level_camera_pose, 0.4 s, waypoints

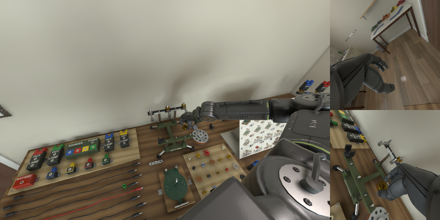R 113 536 437, 1 100 0, -67 1 75, 13, tips 12 22 104, 12 56 105, 6 37 53, -8 36 47, -18 35 43. L -799 436 -71, 1 100 -1, 82 0 57, 44, tips 12 -11 105, 20 -67 105, 6 -68 105, -8 -34 55, -18 -33 50. Base. Head -30 43. Camera 1544, 0 68 73, 100 0 0
R528634359501600500433501575013t500500500i500500500m500500500r500500500l500500500 L300609232501600499582500557044t500500500i500500500m500500500r500500500l500500500 B500500500 E500500

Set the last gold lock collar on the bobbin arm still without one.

R529634359501600500433501575000t501514496i502488497m500500501r500499500 L300609232500600499582500557044 B539545534
